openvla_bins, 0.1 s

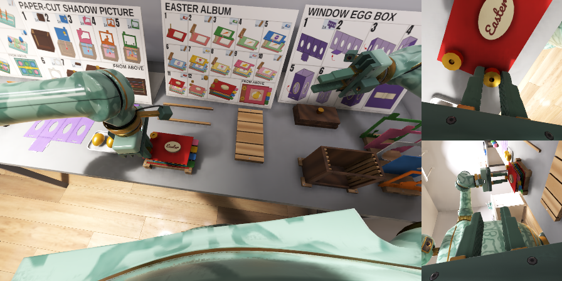R 279 -144 406, -98 21 2, 10 36 93, 24. L -179 26 450, 0 49 87, 7 87 -49, 21. Base. Head -7 60. Camera 480, 0 -50 -87

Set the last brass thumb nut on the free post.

128 128 128 128 128 128 56 128 128 128 127 128 128 75 128 128 128 128 128
